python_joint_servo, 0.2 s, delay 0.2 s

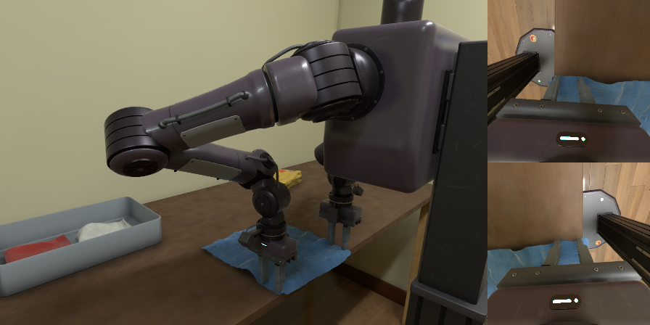R joints 66 45 -113 131 -68 -36 83, 205 -144 815, -5 2 -100, -100 1 5, 31. L joints 66 46 -112 131 -68 -36 79, 215 146 814, -4 -2 -100, 100 -3 -4, 35. Torso joints 772. Base. Camera -199 659 1271, 69 -68 -25, -70 -71 2
right.servo_j([1.150, 0.787, -1.973, 2.294, -1.194, -0.636, 1.447])
right.gripper.move(0.031)
left.servo_j([1.150, 0.805, -1.954, 2.282, -1.191, -0.626, 1.374])
left.gripper.move(0.035)
torso.move(0.772)
base.move(0.000, 0.000, 0.000)

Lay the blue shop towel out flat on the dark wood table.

right.servo_j([1.145, 0.785, -1.976, 2.289, -1.189, -0.640, 1.443])
right.gripper.move(0.038)
left.servo_j([1.148, 0.812, -1.954, 2.278, -1.185, -0.612, 1.362])
left.gripper.move(0.042)
